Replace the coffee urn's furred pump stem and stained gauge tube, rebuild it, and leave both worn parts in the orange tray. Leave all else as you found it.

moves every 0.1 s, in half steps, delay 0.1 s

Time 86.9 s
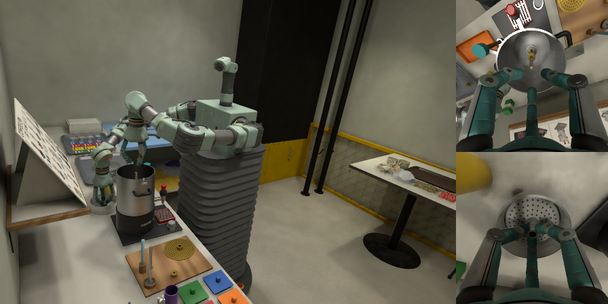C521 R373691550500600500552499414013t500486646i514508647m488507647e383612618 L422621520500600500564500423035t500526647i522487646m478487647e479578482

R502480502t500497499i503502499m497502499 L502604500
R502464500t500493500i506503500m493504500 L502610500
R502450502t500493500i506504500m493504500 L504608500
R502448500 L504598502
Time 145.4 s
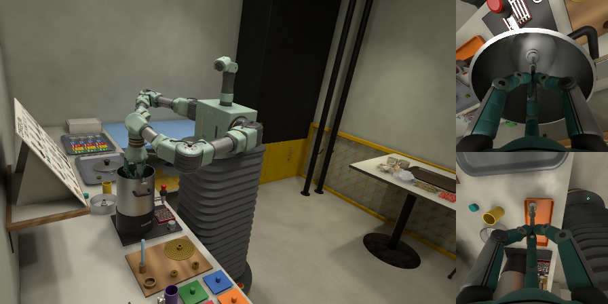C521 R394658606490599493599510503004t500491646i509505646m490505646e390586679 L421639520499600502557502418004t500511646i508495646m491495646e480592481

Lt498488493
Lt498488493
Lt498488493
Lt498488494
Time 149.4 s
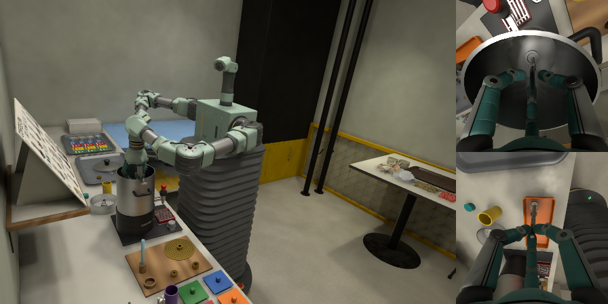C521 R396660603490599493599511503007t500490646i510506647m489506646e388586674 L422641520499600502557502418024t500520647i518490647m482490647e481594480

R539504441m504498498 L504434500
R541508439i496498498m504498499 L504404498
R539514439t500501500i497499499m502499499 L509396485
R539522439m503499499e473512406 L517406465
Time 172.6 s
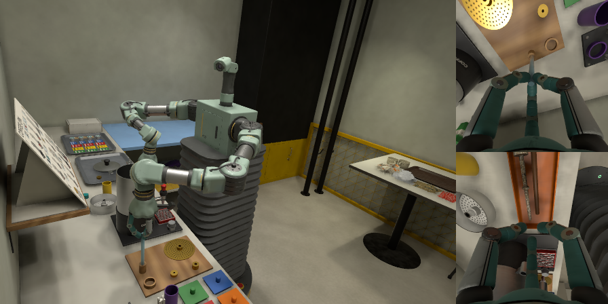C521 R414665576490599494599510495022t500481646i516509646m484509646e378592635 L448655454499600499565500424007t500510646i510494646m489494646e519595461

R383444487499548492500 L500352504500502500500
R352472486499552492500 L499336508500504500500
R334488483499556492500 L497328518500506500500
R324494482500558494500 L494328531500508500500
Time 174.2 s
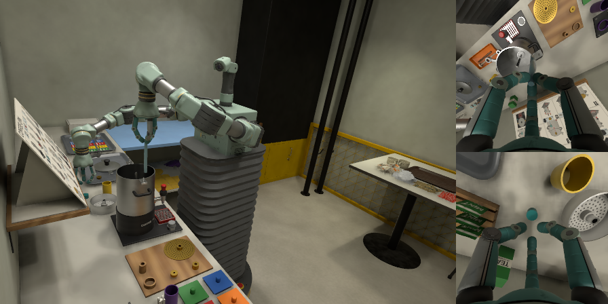C521 R342680568500600500551500414022t500481646i516509646m484509646e380603625 L434590513500600499552499415006t500510646i510494646m489494646e488555481

L465498667
R504500500 L466500659500506502500
L471512637
L480538600
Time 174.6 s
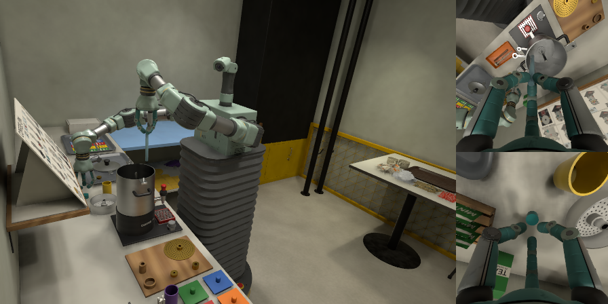C521 R342683568499600500551501414022t500481646i516509646m484509646e380604624 L427590540500600499548499412006t500510646i510494646m489494646e472555496

L489556561502502500500
L496560528
L501546510
L504526504
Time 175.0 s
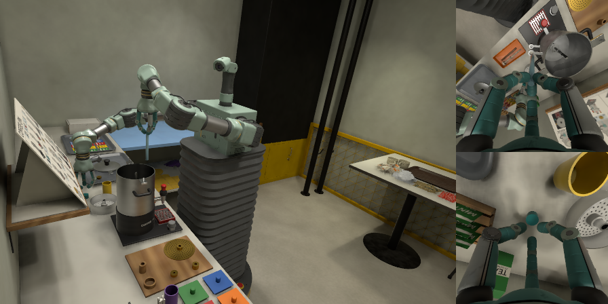C521 R342683568499600500552501414022t500481646i516509646m484509646e380604624 L424599550500600499547499412006t500510646i510494646m489494646e467563499

hold
L504502502500500502500
hold
hold
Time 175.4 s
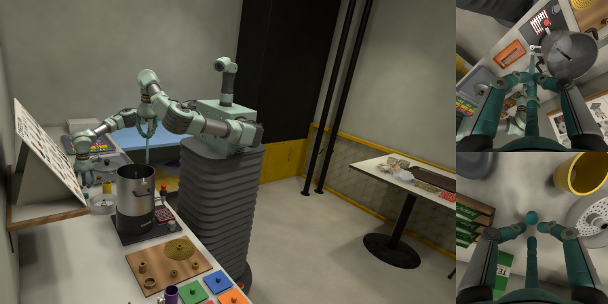C521 R342683568499600500551501414022t500481646i516509646m484509646e380604624 L424601551500600500547500412006t500510646i510494646m489494646e467564499

hold
hold
L506496498
R506494500 L506498498
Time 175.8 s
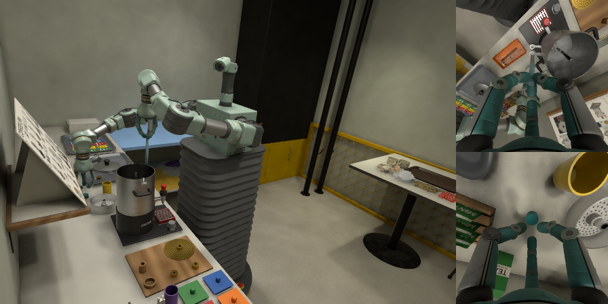C521 R342683568499600500551501414022t500481646i516509646m484509646e380604624 L424601550499600500547500412006t500510646i510494646m489494646e467564499

L506498498t500492496i487506492
L506498498
hold
hold
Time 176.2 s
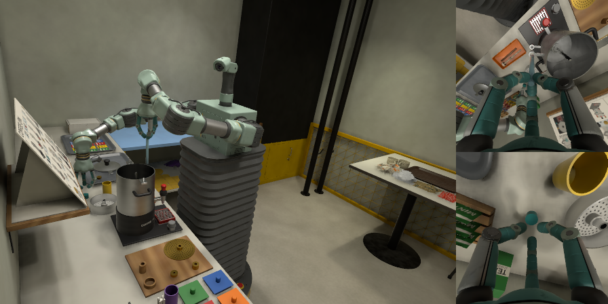C521 R342683568499600500551501414022t500481646i516509646m484509646e380604625 L425601550499600500547500412006t500510646i510494646m489494646e467564498

hold
R502510502t500497500i502502500m497502500 L500500500500500498500
R502528502t500492500i507504500m492504500 L498500500502500498500
R502552502500500498500i507504500m493504500
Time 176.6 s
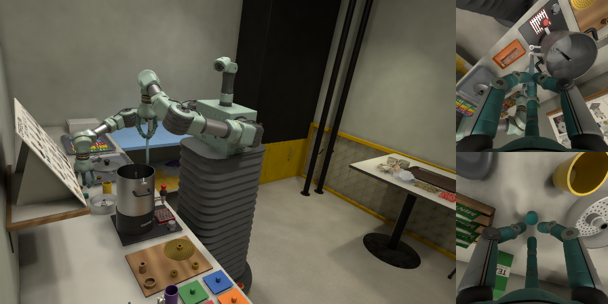C521 R342685568499600500552501414027t500478646i518511646m482511646e380605624 L424601550500600500548500412006t500510646i510494646m489494646e467564499

R502568502
R504564502t500498500
R504550502 L504498498
R504526500
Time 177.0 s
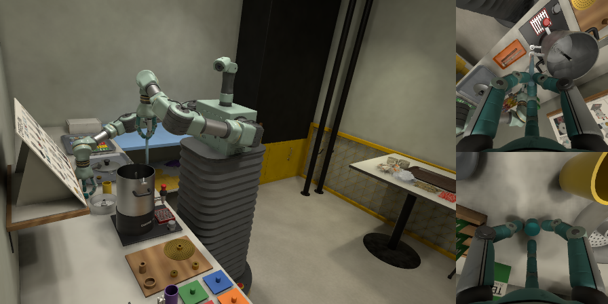C521 R342695568501600500551500414038t500473646i523513646m477513646e382611621 L424602550500600501547500412006t500510646i510494646m489494646e467564499

hold
hold
hold
Rt500504500i497498500m503498500 L508504501500500502500t500490495i485508491m515508491
Ri496498500m504498500 L510508501t500487493i481510487m519510487
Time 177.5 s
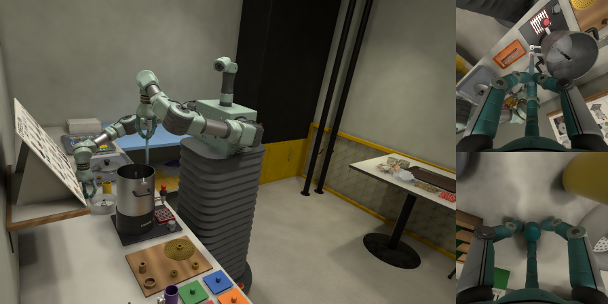C521 R342697568500600500551500414037t500474646i523513646m477513646e383612620 L424602550500600500547500412006t500510646i510494646m489494646e467565498

Rt500505500i496498500m504498500 L510508501500500504500t500486493i480511487m520511487
Rt500505500i496498500m504498500 L508504499
Rt500504500i496498500m504498500
R504496502t500505500i496498500m504498500 Lt500486492
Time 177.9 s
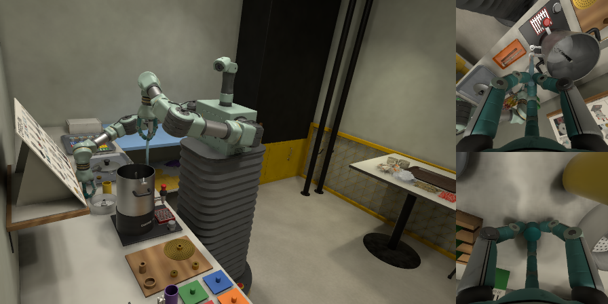C521 R342697568500600500551500414027t500479647i519511647m481511647e383612620 L425603550499600501547501412006t500509646i510495646m490494646e467566497

Rt500502499i497498498m504498498
R504494502t500508496i489493494m511494494
R504482500t500514493i482489489m518489489
R504464500t500516492i480489489m519489489
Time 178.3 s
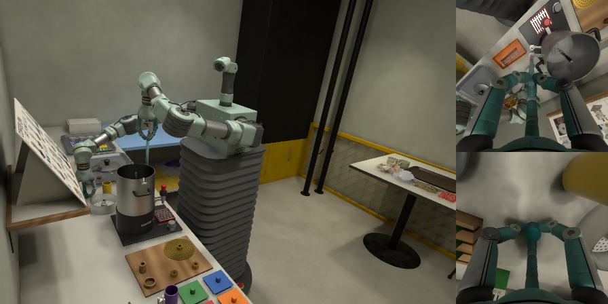C521 R342697568500600500552500414023t500481646i518510646m483510646e383612620 L425603550499600501547501412006t500509646i510494646m490494646e467566497

R504450500t500515493
R502444502
R504458502
hold
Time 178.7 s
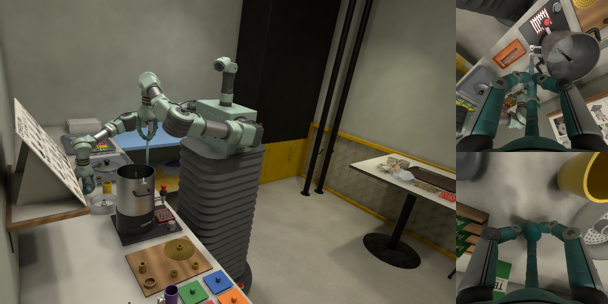C521 R342689568500600500551500414023t500482646i517510646m483509645e381608623 L425603550499600501547501412006t500509646i510494646m490494646e467566497

R504488502
R504494500
hold
hold
L504496500500500498500
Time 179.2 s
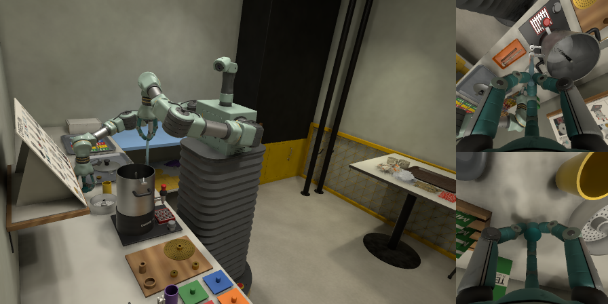C521 R342688568500600500551500414023t500482646i517510646m483509645e381607623 L425603550499600501547501412006t500509646i510494646m490494646e467566497

L504496500498500496500
hold
L502498500
hold
